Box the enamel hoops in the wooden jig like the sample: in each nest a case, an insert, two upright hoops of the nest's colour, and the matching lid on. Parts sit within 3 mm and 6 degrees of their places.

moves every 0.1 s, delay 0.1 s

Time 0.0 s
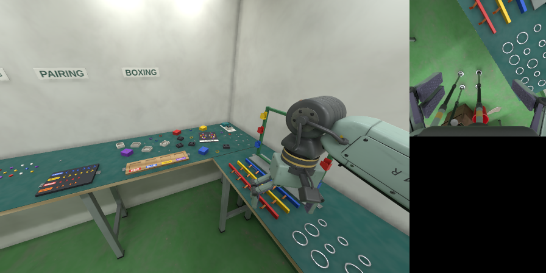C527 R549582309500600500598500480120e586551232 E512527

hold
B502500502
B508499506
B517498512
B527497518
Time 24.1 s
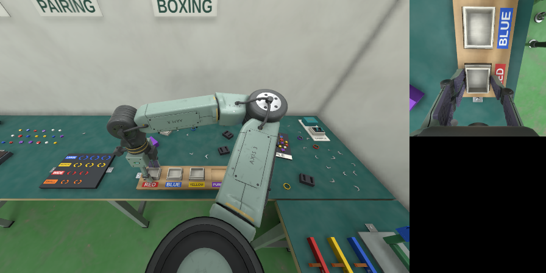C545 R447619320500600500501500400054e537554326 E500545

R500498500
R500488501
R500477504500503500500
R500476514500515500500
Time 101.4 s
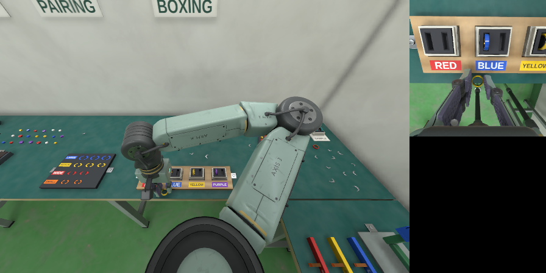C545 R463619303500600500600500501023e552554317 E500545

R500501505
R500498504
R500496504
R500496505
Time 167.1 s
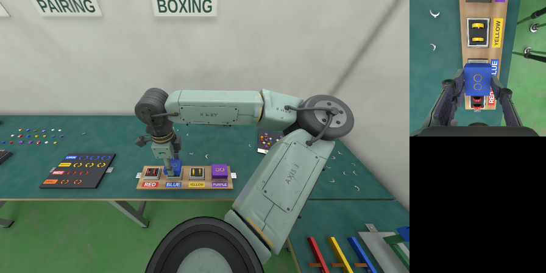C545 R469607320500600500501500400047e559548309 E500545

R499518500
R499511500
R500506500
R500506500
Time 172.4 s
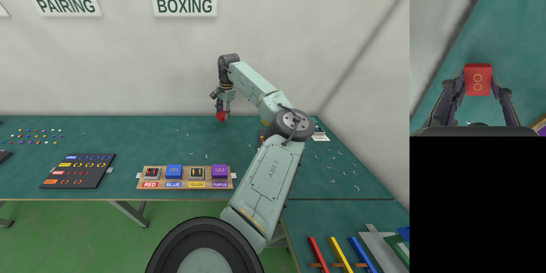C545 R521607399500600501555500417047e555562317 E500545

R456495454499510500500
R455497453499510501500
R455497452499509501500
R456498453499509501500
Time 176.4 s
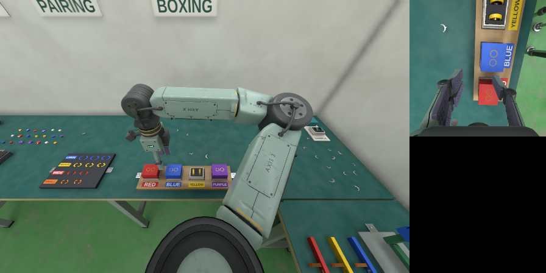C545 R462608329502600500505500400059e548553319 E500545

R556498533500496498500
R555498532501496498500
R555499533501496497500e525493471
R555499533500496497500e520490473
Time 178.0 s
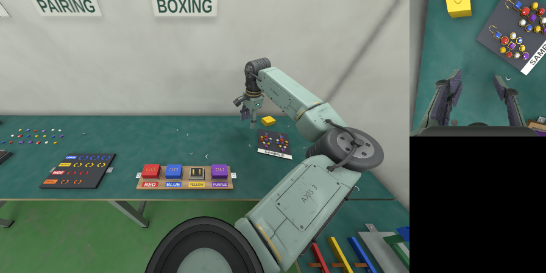C545 R556607386510599503530500404061e573561297 E500545

R553502535501496498500
R551503533501495498500
R549504532502495497500
R540506527502496497500
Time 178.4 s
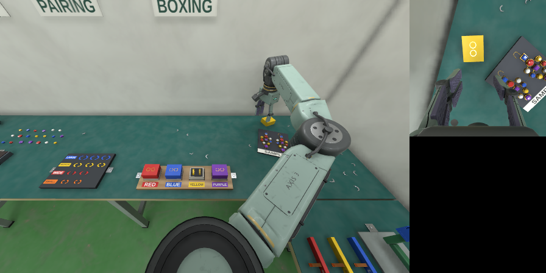C545 R579608399512599504536499407061e566562306 E500545

R527509519502497497500
R513509511
R505505505
hold
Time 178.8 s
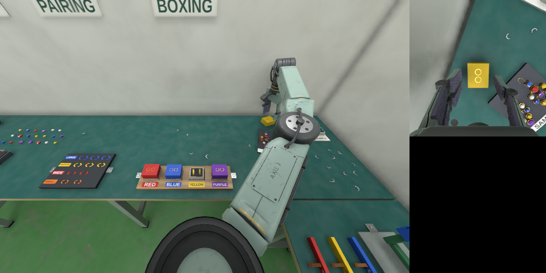C545 R589611406514599506539500408061e557564316 E500545

hold
hold
R499507499
R498513498
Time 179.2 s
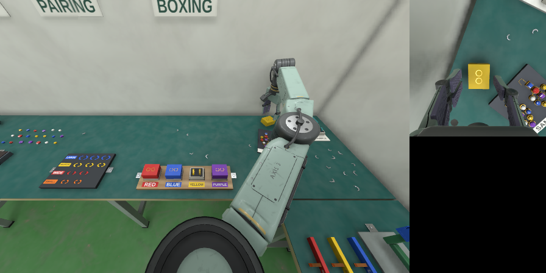C545 R589611406514599507539500408061e557564316 E500545

R499515498
R499513500
R500511500
R500510500500500500484
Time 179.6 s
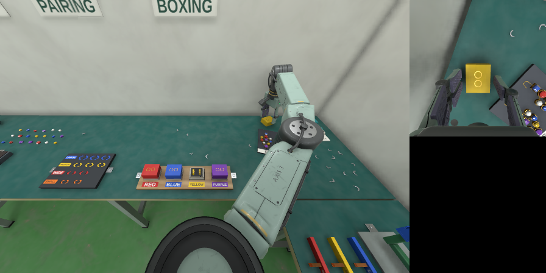C545 R589617405515599506539500408061e560567314 E500545

R500507500
hold
hold
hold
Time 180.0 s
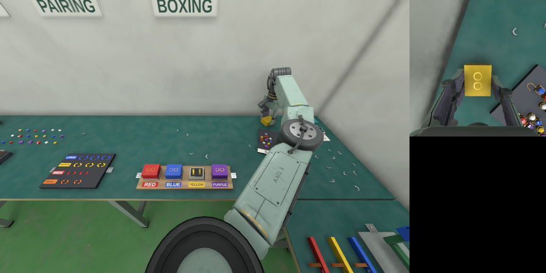C545 R589620405515599506539500408047e560568314 E500545

hold
R500498500
R500487500
R499475499
R492471493500501500500
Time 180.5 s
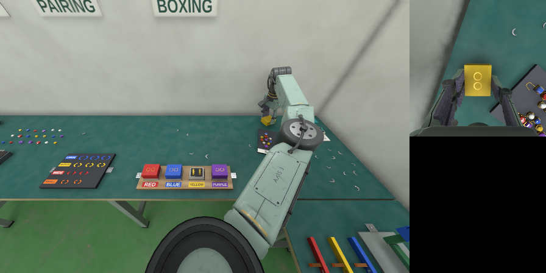C545 R589618405515599506539500408047e560567314 E500545

R483475485500502500500
R471483474499504500500
R460488466499505500500
R453493460499506501500
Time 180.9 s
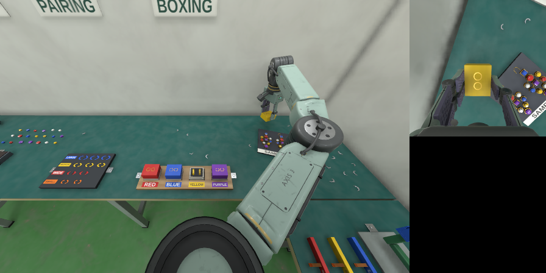C545 R582607399515599506536500407047e566561307 E500545

R452494459500506501500e522497467
R451496458499505501500
R452497458499505501500
R451498458499505501500
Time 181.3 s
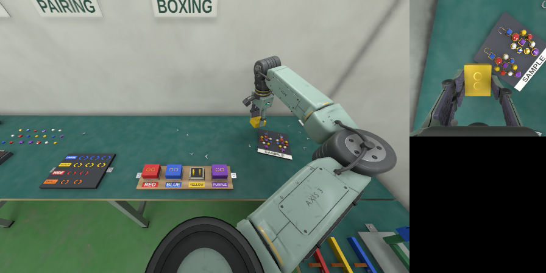C545 R562605382516599505529501404047e575559293 E500545

R451498458499506501500
R451499459499506501500
R451499459499505501500
R450499458499505501500
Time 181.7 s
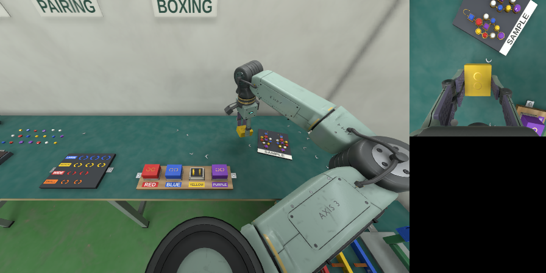C545 R542604365516599504521501402047e578556286 E500545

R451499458499505501500
R451500458499506501500
R450501458499506501500
R450501458499506501500
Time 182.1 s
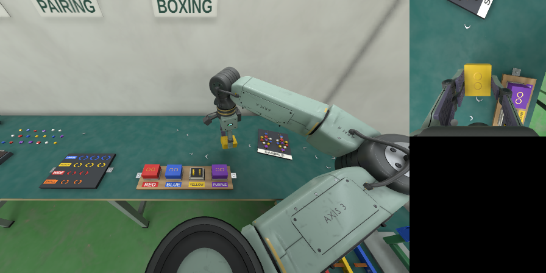C545 R521603347516599503514501401047e578553284 E500545

R451502459499505501500
R452502459499505501500
R455503462499506501500
R466506472499505501500
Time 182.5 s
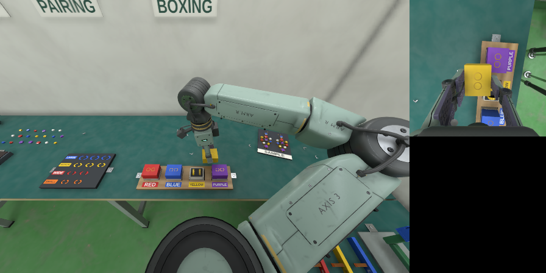C545 R501604329516599502506501400047e573547290 E500545

R478509483499503501500
R489507492499502501500
hold
hold
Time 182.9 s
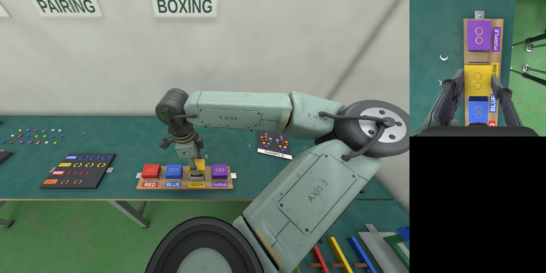C545 R491607321516599501501500400047e568543295 E500545

hold
R499511500
R499520500
R499519500
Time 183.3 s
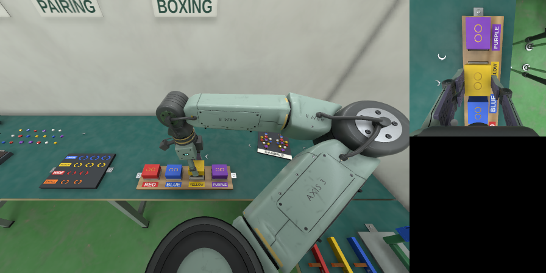C545 R490610321516599500501500400047e568544296 E500545

R500511500
R500507500
R500506500
hold
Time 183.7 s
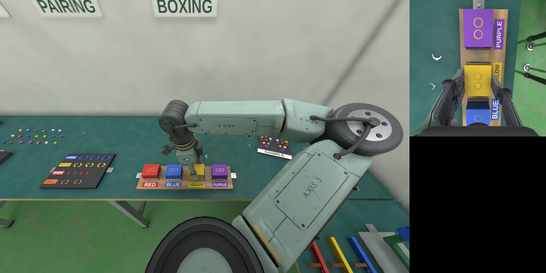C545 R490615321516599500501500400047e568546297 E500545

R500501500
hold
hold
R500501500500500500509
hold
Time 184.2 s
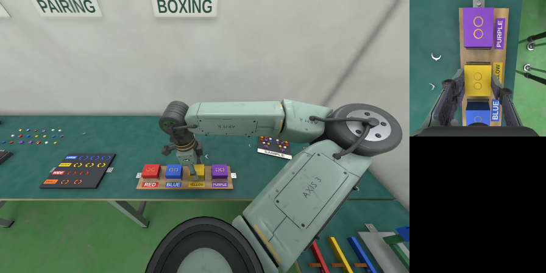C545 R490615321516599500501500400047e568547297 E500545

hold
hold
R500494500
R500484500
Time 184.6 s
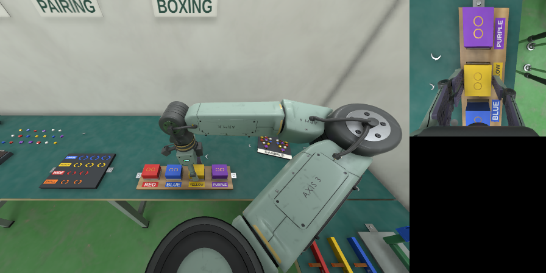C545 R490615321516599500501500400056e568547297 E500545

R500473500500500501540
R500466500500500502540
R500461500500500506540
R499456500500500512540
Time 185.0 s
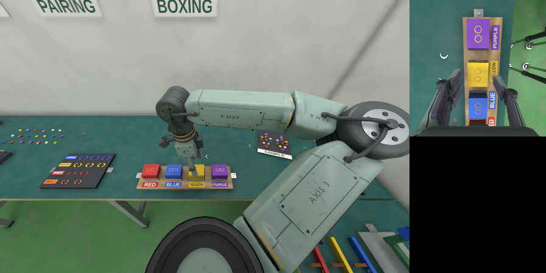C545 R490603321513599501501500400063e568544295 E500545

R499463500500500513500
R500481500
hold
hold
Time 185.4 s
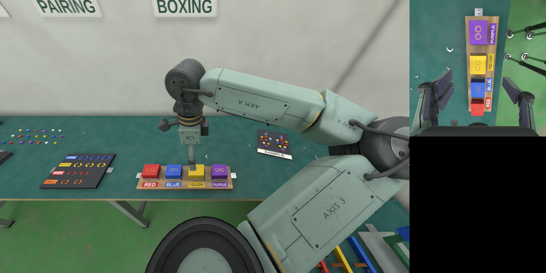C545 R490591321500600501501501400097e573546288 E500545

hold
R500499500
hold
hold
hold
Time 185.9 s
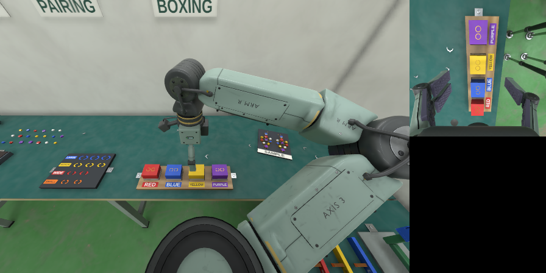C545 R490591321500600501501501400100e573546289 E500545

hold
hold
hold
hold
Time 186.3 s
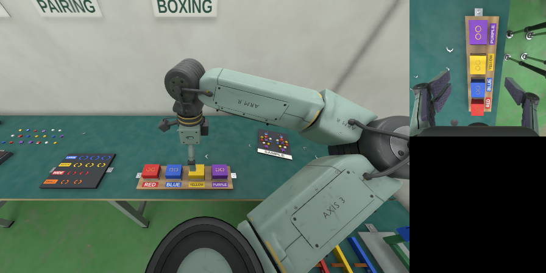C545 R490591321500600501501501400100e573546289 E500545

hold
hold
hold
hold
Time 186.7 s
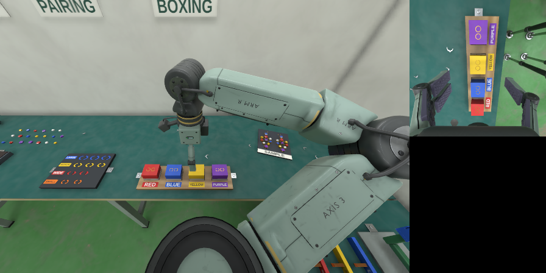C545 R490591321500600501501501400100e573546289 E500545

done
